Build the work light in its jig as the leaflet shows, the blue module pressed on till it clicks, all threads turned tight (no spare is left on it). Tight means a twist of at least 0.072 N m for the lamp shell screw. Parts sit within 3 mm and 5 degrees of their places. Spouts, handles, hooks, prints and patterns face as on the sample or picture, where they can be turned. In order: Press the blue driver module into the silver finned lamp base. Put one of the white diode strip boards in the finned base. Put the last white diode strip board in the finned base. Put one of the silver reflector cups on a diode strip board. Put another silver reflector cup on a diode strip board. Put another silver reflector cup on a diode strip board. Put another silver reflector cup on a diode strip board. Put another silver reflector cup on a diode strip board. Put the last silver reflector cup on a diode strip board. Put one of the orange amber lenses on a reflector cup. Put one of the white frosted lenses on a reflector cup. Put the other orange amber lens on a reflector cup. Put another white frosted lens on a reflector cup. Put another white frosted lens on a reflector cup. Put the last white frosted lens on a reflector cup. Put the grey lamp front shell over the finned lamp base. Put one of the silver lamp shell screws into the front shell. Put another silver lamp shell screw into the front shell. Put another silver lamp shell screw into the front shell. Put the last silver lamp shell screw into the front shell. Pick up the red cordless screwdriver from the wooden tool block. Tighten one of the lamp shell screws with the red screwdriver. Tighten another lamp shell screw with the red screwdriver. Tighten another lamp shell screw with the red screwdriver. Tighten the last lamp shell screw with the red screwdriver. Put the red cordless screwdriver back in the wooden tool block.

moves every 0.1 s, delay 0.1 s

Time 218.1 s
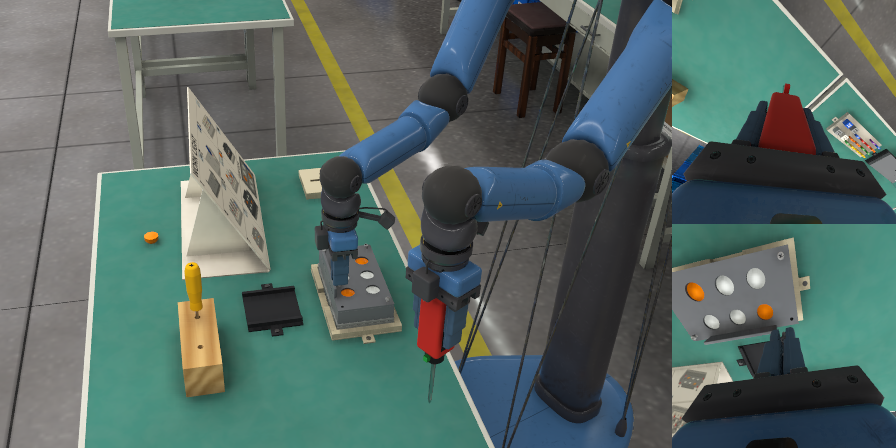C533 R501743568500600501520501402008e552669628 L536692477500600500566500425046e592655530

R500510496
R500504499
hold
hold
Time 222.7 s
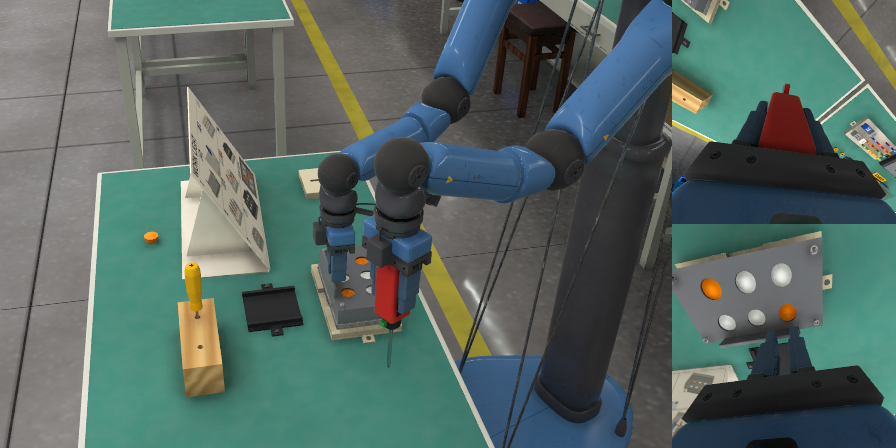C533 R499744585500600499521499402018e557678642 L518693501500600500566500425046e583655543

R495500547 L476498544
R496500549 L478498546
R497500551 L480499549
R498500552 L482499551
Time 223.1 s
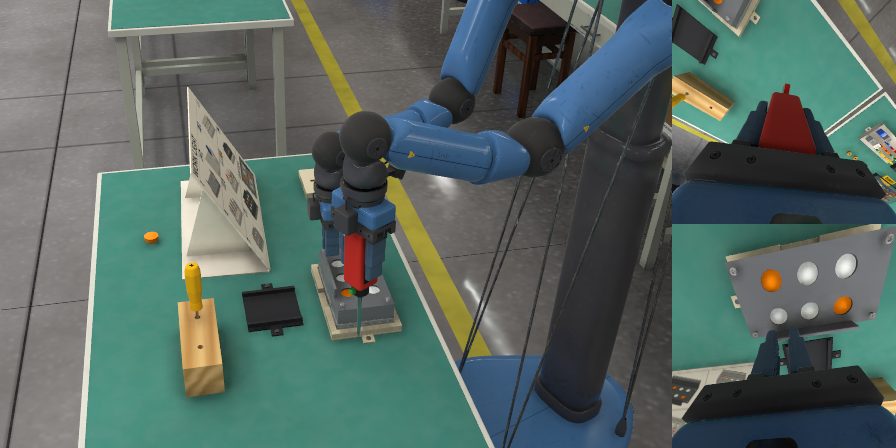C533 R497745606500600499521499402018e563683654 L507692521500600500566500425046e578655553

R499500552 L484498552
R501500551 L486498553
R502500551 L489499553
R503500551 L492500553500499500500
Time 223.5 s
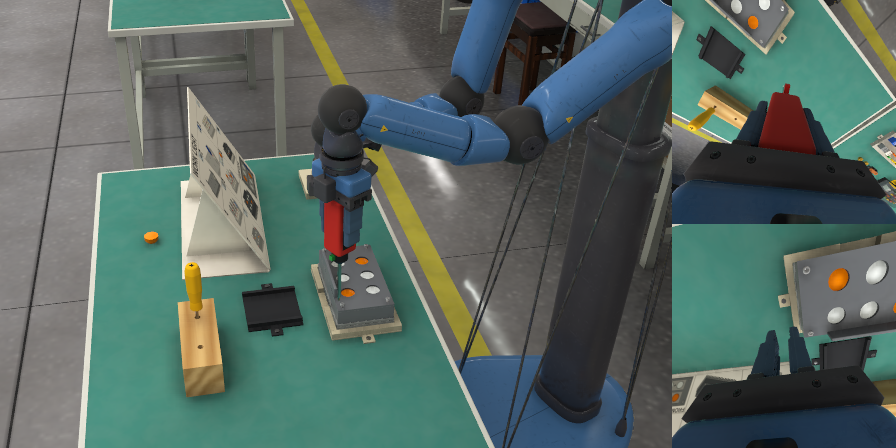C533 R496745629500600499521499402018e570686663 L500692544500600500566500425046e575655564

R505499550 L495502553
R506499547 L496505553
R505500543 L496508553
R504500534 L496511552
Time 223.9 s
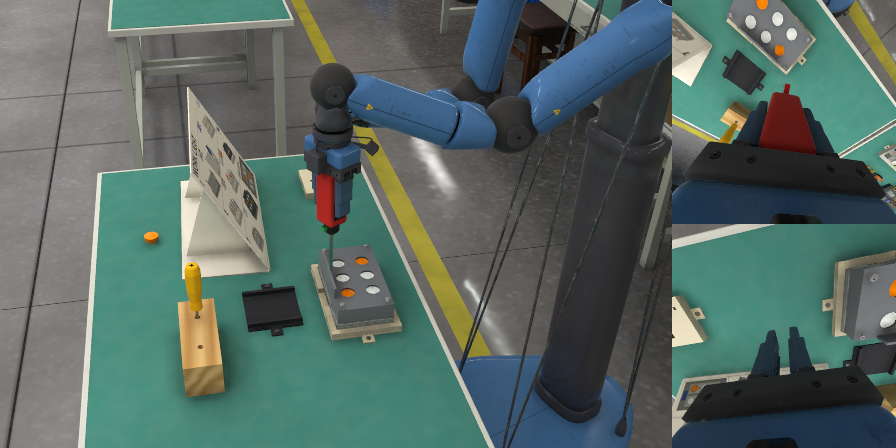C533 R498745651500600499521499402018e577688668 L497695568500600499567499426046e574656575

R503500524 L496515551
R502500514 L496519550
R501500507 L497522548
L497523545
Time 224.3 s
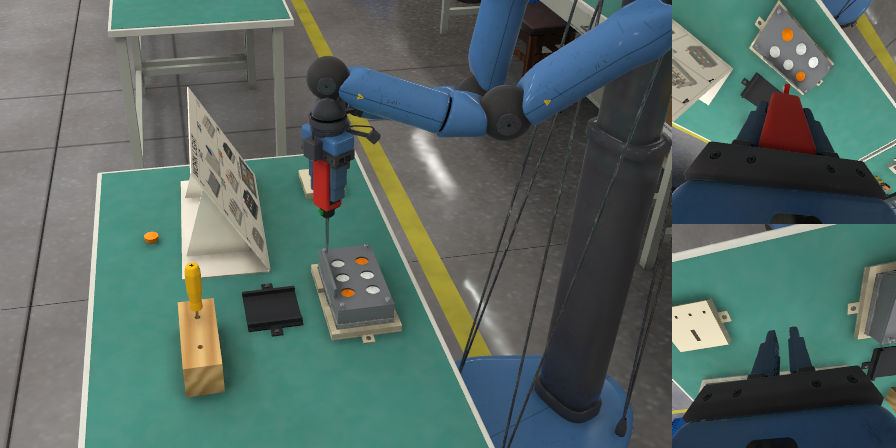C533 R499745660500600499521499402018e579688669 L495703591500600499567499426046e574655586

L497522542
L498518535
L498513527
L499508517
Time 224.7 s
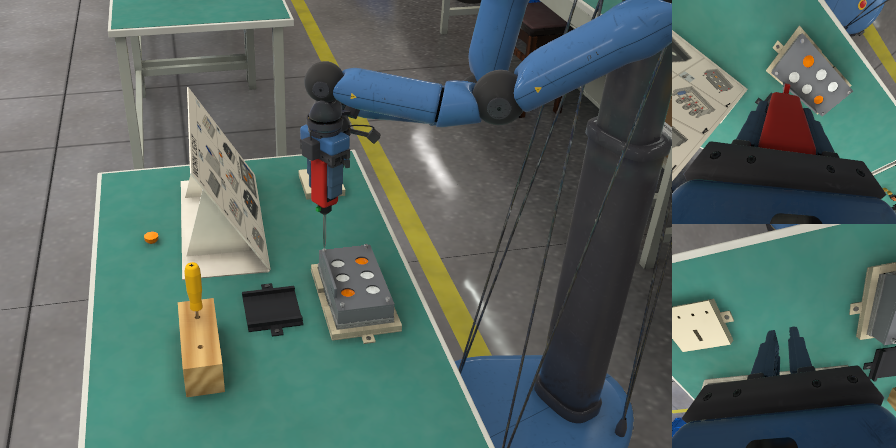C533 R499745661500600499521499402018e579688669 L494712608500600499567499426046e572651593

L499503509
L500501502
hold
hold
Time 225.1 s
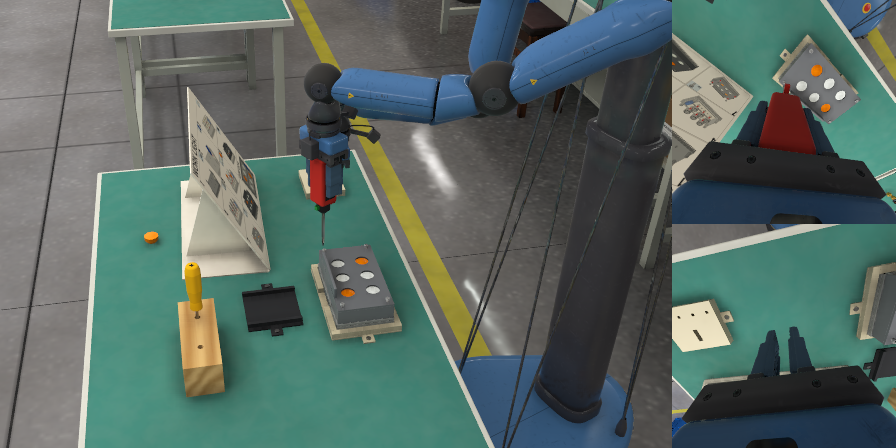C533 R499745660500600500521499402018e579688669 L493715612500600500567500426046e571650595

hold
hold
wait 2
L500498501
hold
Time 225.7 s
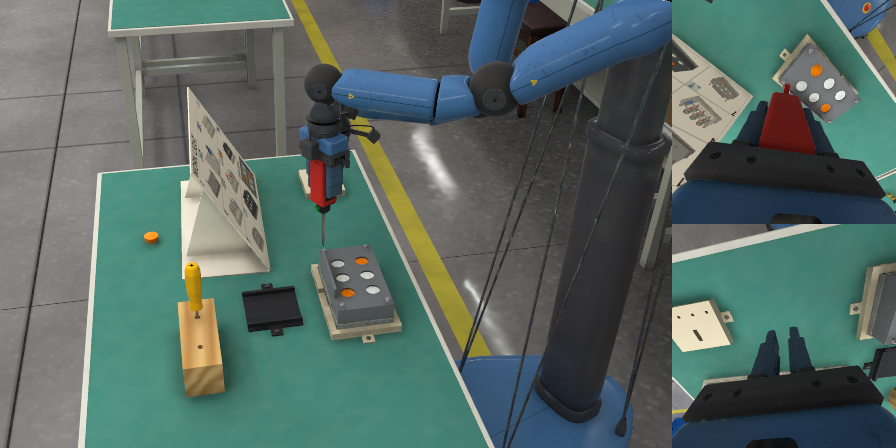C533 R499745660500600499521499402018e579688669 L493715612500600500567500426046e571650595

hold
hold
L501502501501499500500
L502506502502499499500
L502507501
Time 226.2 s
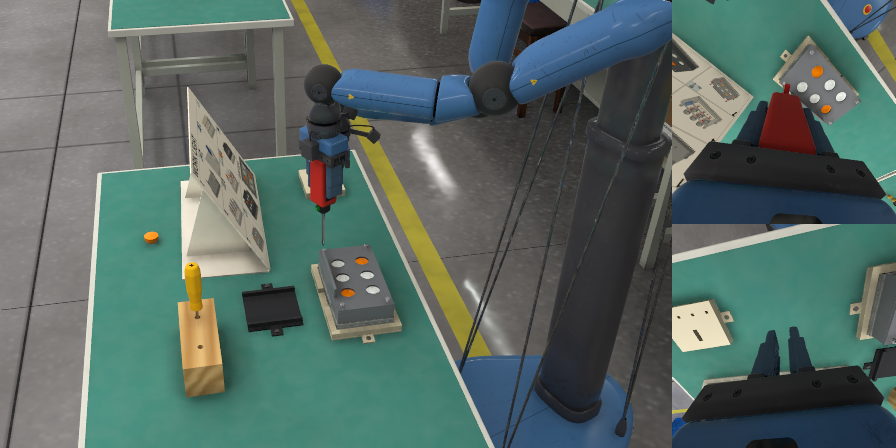C533 R499745660500600499521499402018e579688669 L494716612501600501567500426046e571649595

L500506500
L500509500
L501511501
L501512501
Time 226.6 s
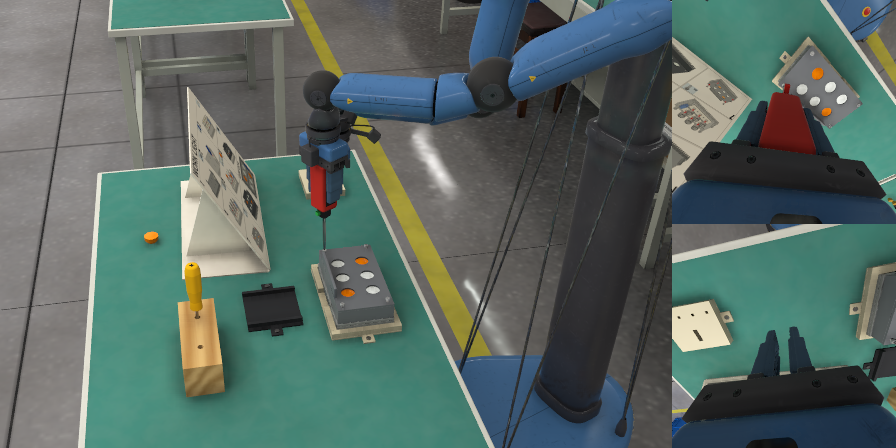C533 R499744660500600500521500402018e579688669 L494718612501600500567500426046e569647595

hold
hold
L500512500
hold
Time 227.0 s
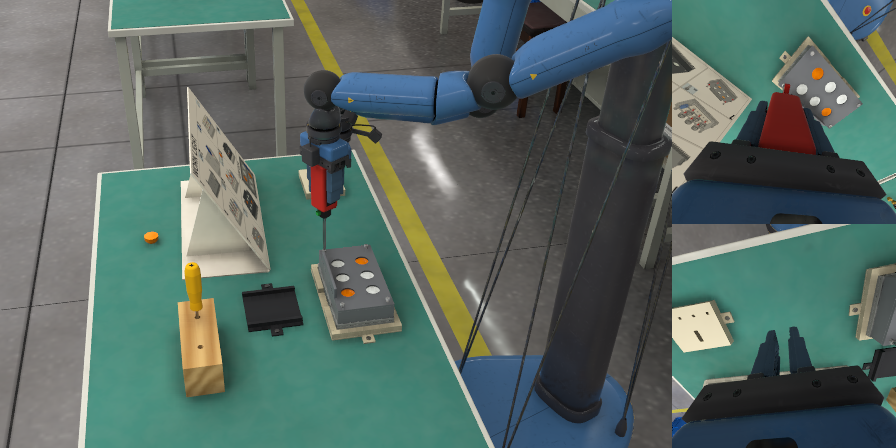C533 R500745660500600499521500402018e579688669 L493718612501600500567499426046e569647595

hold
hold
L501512500
hold
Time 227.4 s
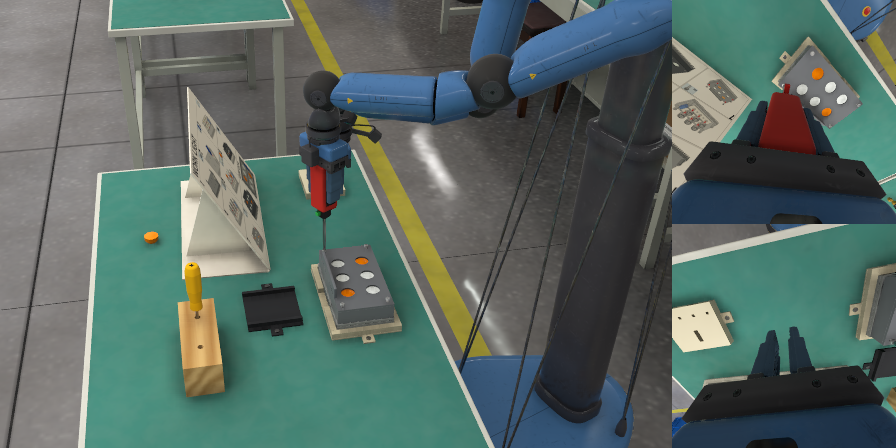C533 R500744660500600499521500402018e579688669 L494718612501600500567499426046e569647595

hold
hold
L501512501
hold
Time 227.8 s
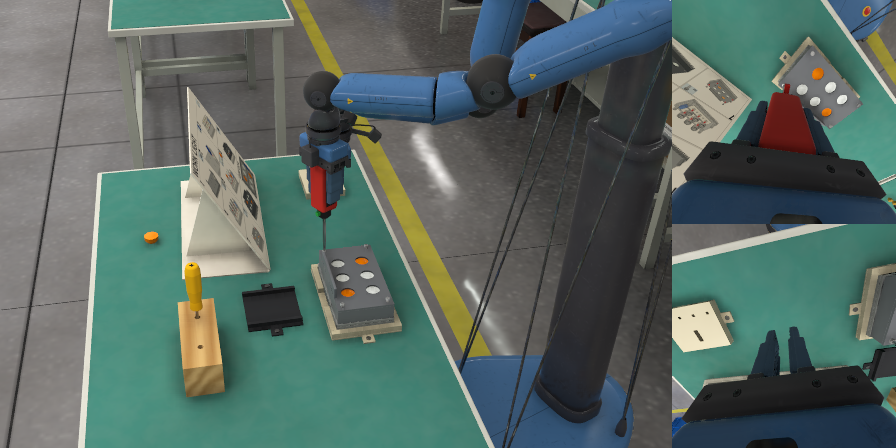C533 R500744660500600499521500402018e579688669 L493718612501600500567499426046e569647595

hold
hold
L501512500
hold
